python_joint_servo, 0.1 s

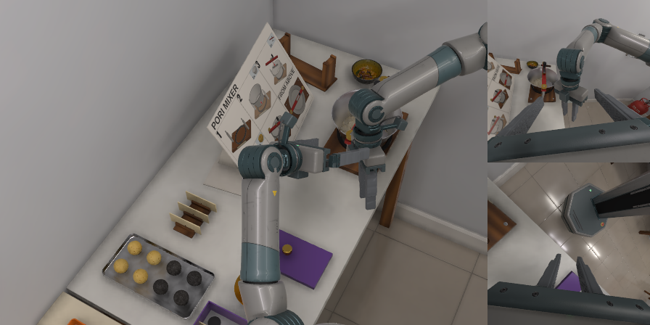R joints 91 30 -101 98 109 -74 13, 547 -71 127, -26 22 -94, -73 59 34, 40. L joints 65 26 -42 94 -74 81 -12, 610 -13 334, -14 -84 -52, -92 -8 39, 128. Torso joints 718. Base. Camera 130 751 1448, 44 -43 -79, -74 -67 -5
right.servo_j([1.594, 0.517, -1.769, 1.715, 1.905, -1.285, 0.227])
right.gripper.move(0.040)
left.servo_j([1.136, 0.447, -0.734, 1.639, -1.292, 1.411, -0.203])
left.gripper.move(0.128)
torso.move(0.718)
base.move(0.000, 0.000, 0.000)

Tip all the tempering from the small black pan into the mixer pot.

right.servo_j([1.629, 0.583, -1.747, 1.779, 1.848, -1.295, 0.091])
left.servo_j([1.137, 0.447, -0.735, 1.640, -1.292, 1.411, -0.202])
